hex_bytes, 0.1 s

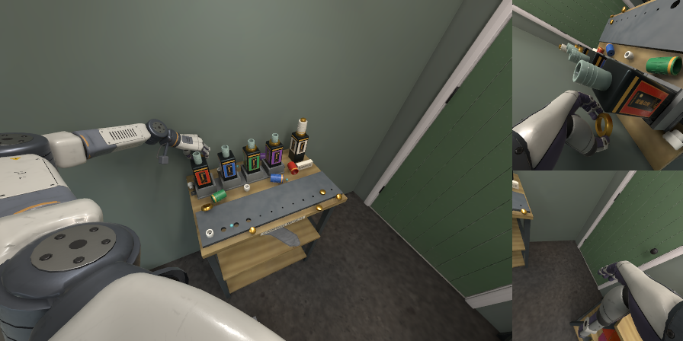R 587 374 -4, 0 100 0, 53 0 85, 96, tips 15 -12 123, 21 106 124, 4 106 125, -13 107 122, -28 104 102. L -255 519 628, -3 92 39, -97 6 -22, 40, tips 15 -17 124, 24 -74 125, 6 -70 125, -10 -41 57, -22 -41 51. Base. Head 32 44. Camera 643, 0 69 72, 100 0 0

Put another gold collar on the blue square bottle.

8008008008008008000008008008008008008008008008008008008008008008007F27796E97E97FC7CCBF1800800800800800800800800800800800800800800800800800800800800
